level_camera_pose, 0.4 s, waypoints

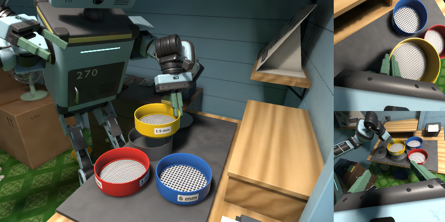R -313 125 617, 84 55 5, 4 4 -100, 110. L 43 310 602, 16 89 -44, -94 0 -34, 4. Camera 437, 1 45 89, 100 -3 0
R422531404584555505504504400110 L511578401516589456406500466004

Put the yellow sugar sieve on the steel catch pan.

L506580398513589455404500471000
